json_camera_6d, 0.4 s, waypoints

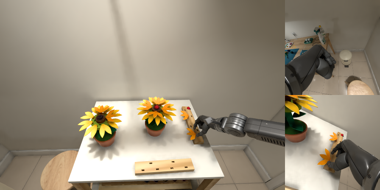R 287 190 705, -30 74 60, -2 -63 77, 17, tips 15 25 125, 15 69 126, 7 44 74, -10 41 66, -21 39 59. L -722 144 402, -13 53 84, 91 -28 31, 0, tips 21 -44 80, 18 -47 124, 6 -44 74, -10 -40 67, -22 -39 60. Base. Head -16 39. Camera 1465, 0 -77 -63
{"right": {"position": [0.287, 0.190, 0.705], "rotation": [-0.955, -0.215, -0.204, -0.023, -0.633, 0.774], "gripper": 0.017, "thumb": [0.015, 0.025, 0.125], "index": [0.015, 0.069, 0.126], "middle": [0.007, 0.044, 0.074], "ring": [-0.010, 0.041, 0.066], "little": [-0.021, 0.039, 0.059]}, "left": {"position": [-0.722, 0.144, 0.402], "rotation": [-0.397, -0.804, 0.442, 0.908, -0.276, 0.314], "gripper": 0.000, "thumb": [0.021, -0.044, 0.080], "index": [0.018, -0.047, 0.124], "middle": [0.006, -0.044, 0.074], "ring": [-0.010, -0.040, 0.067], "little": [-0.022, -0.039, 0.060]}, "base": [0.000, 0.000, 0.000], "head": [-0.281, 0.682]}

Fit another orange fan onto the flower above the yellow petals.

{"right": {"position": [0.290, 0.211, 0.726], "rotation": [-0.955, -0.215, -0.204, -0.023, -0.633, 0.774], "gripper": 0.016, "thumb": [0.015, 0.025, 0.125], "index": [0.015, 0.069, 0.126], "middle": [0.007, 0.044, 0.074], "ring": [-0.010, 0.041, 0.066], "little": [-0.021, 0.039, 0.059]}, "left": {"position": [-0.722, 0.144, 0.402], "rotation": [-0.397, -0.804, 0.443, 0.908, -0.275, 0.315], "gripper": 0.000, "thumb": [0.021, -0.044, 0.081], "index": [0.018, -0.048, 0.125], "middle": [0.006, -0.043, 0.074], "ring": [-0.010, -0.040, 0.067], "little": [-0.022, -0.039, 0.060]}, "base": [0.000, 0.000, 0.000], "head": [-0.280, 0.682]}
